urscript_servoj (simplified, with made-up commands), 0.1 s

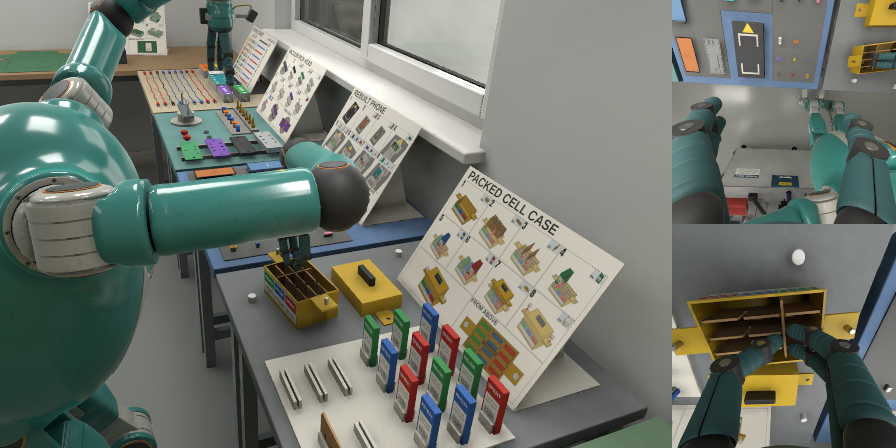R joints 110 36 -85 99 93 -76 -12, 437 30 87, 0 6 -100, -14 99 6, 5, tips 0 -10 146, 12 11 147, -12 12 146. L joints 141 98 -83 104 -58 115 -48, 370 356 405, 0 -1 -100, 0 -100 1, 126, tips 0 75 145, 12 -74 147, -12 -74 147. Torso joints 433. Base. Camera 114 -907 696, 35 81 -46, 92 -38 5
right: servoj([1.9143, 0.6200, -1.4828, 1.7214, 1.6294, -1.3216, -0.2109])
right: rq_move(245)
right: set_thumb([0.000, -0.010, 0.146])
right: set_index([0.012, 0.011, 0.147])
right: set_middle([-0.012, 0.012, 0.146])
left: servoj([2.4532, 1.7178, -1.4426, 1.8201, -1.0177, 2.0154, -0.8309])
left: rq_move(0)
left: set_thumb([0.000, 0.075, 0.145])
left: set_index([0.012, -0.074, 0.147])
left: set_middle([-0.012, -0.074, 0.147])
set_torso([0.433])
set_base([0.000, 0.000, 0.0000])

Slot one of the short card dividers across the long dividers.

right: servoj([1.9205, 0.6295, -1.4799, 1.7304, 1.6349, -1.3304, -0.1697])
right: rq_move(192)
right: set_thumb([0.000, -0.025, 0.146])
right: set_index([0.012, 0.024, 0.147])
right: set_middle([-0.012, 0.024, 0.147])
